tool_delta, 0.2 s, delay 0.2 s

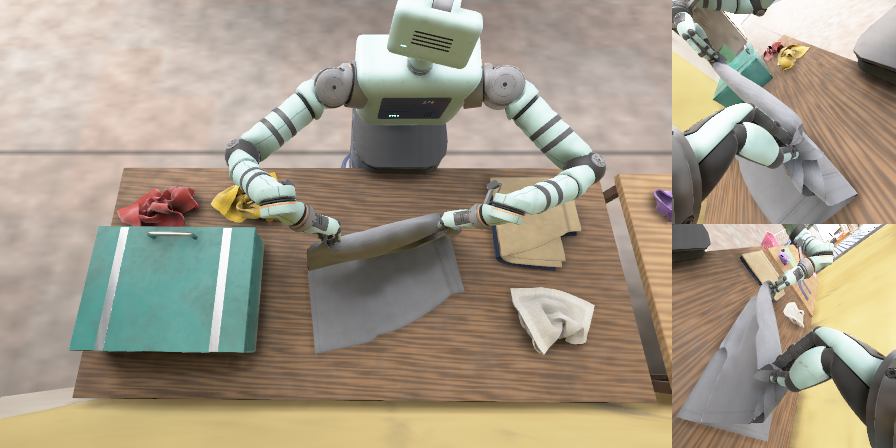R -29 861 264, 0 99 -14, 99 -1 -12, 0, tips 12 29 104, 18 42 105, 4 42 105. L 298 965 339, 1 99 13, 100 -2 8, 0, tips 13 -28 104, 18 -40 105, 3 -39 106. Base. Camera 1135, -1 94 33, 100 1 0

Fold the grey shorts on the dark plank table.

R548488486500507500499t505535481i496476486m501489493 L537500500500495501500t504466482i495524486m502511493
